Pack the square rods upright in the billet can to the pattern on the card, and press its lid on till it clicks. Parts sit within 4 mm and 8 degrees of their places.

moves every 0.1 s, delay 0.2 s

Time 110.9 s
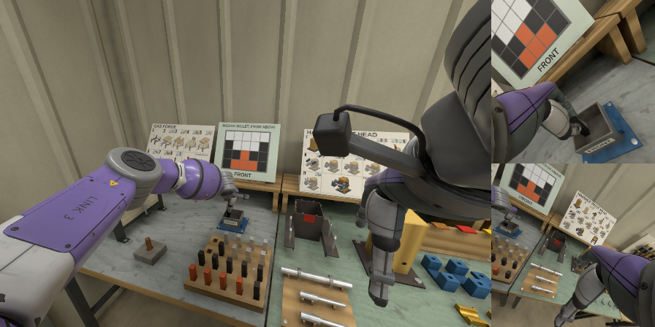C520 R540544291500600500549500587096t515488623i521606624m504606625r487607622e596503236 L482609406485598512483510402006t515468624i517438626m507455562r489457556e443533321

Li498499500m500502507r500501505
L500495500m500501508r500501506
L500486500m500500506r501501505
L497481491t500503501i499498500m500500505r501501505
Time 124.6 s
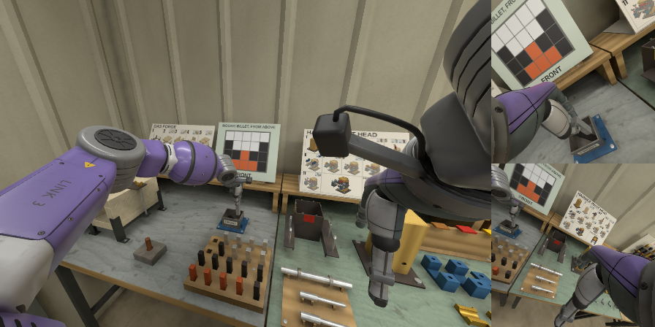C520 R540544291500600500549500587096t515488623i521606624m504606625r487607622e596503236 L496595397500600505480505402003t516466624i516442625m506455563r490457556e443523320

L518533495
L507533498t500484495
L502524499
L500515500
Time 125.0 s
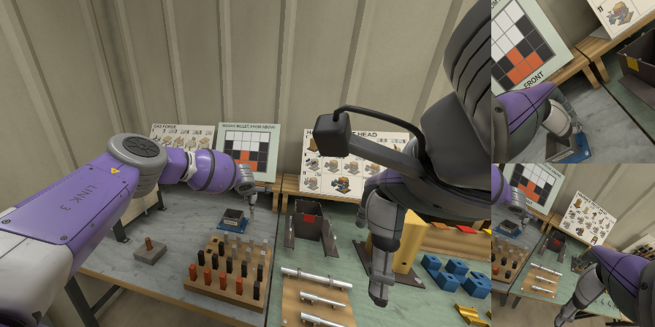C520 R540544291500600500549500587096t515488623i521606624m504606625r487607622e596503236 L507605394500600505480505402003t518466624i516442625m506455563r490457556e450529322

L500511500
L500507500
L500504500
L500502500
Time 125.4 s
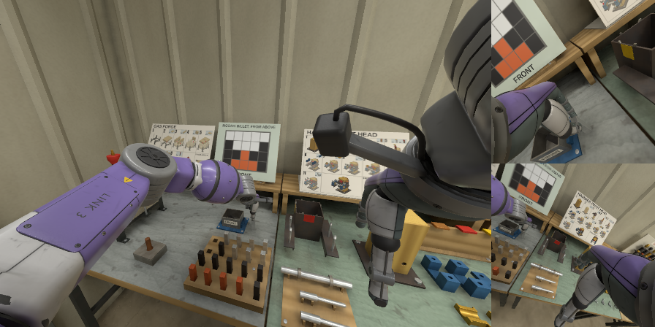C520 R540544291500600500549500587096t515488623i521606624m504606625r487607622e596503236 L507611394500600505480505402003t517466624i516442625m506455563r490457556e451532322

L500503500t500488496i501511496
Lt500496499i500504499
Lt500501500i500499500
Lt500502500
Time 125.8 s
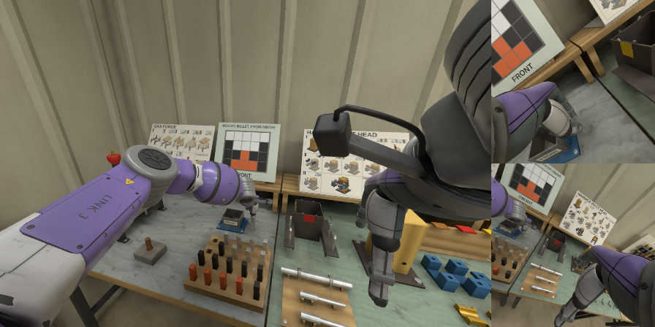C520 R540544291500600500549500587096t515488623i521606624m504606625r487607622e596503236 L507612394500600505480505402003t516466624i516441625m506455563r490457556e451532322

Lt500502500i500499500
Lt500502500i500498500
Lt500505500i500495500m500500502r500501502
Lm500499504r500501505
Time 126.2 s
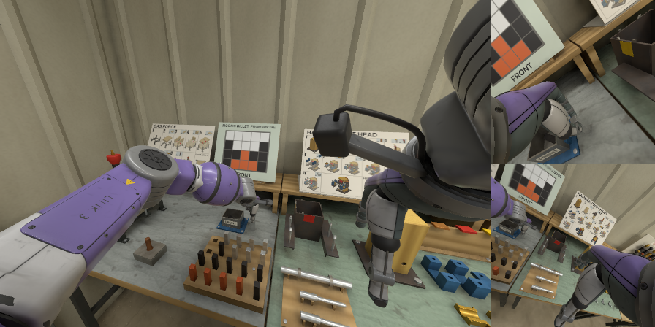C520 R540544291500600500549500587096t515488623i521606624m504606625r487607622e596503236 L507613394500600505480505402006t516468624i516439626m506455563r490457556e451532322

Lt499503500i499497500m500501505r500503506
Lm500502508r500502506
Li499499500r500501505
Lr500500504
